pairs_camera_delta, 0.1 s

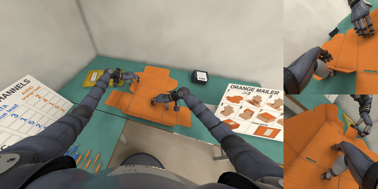R 134 92 713, -2 60 80, -94 -28 19, 96, tips 15 -10 123, 21 104 125, 4 106 125, -12 107 122, -28 104 102. L -58 -93 782, 34 41 85, -89 43 15, 37, tips 16 -20 125, 21 -73 125, 4 -73 125, -12 -73 122, -28 -75 109. Base. Head 5 52. Camera 631, 0 -62 -78

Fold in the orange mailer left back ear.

R: position x=+2 y=+6 z=+5 rotation rx=-0.6 ry=+0.4 rz=-0.3 grip=-11 thumb thumb_x=+1 thumb_y=+3 thumb_z=+1 index index_x=+1 index_y=+2 index_z=-1 middle middle_x=+0 middle_y=-4 middle_z=+1 ring ring_x=+0 ring_y=+0 ring_z=+0 little little_x=+0 little_y=+0 little_z=+0 | L: position x=+12 y=+6 z=-5 rotation rx=+0.4 ry=-1.2 rz=+9.3 grip=-1 thumb thumb_x=+1 thumb_y=-1 thumb_z=+0 index index_x=+0 index_y=+0 index_z=+0 ring ring_x=+0 ring_y=-1 ring_z=+0 little little_x=+0 little_y=-1 little_z=+0 | base forward=+0 left=+0 turn_left=+0.0
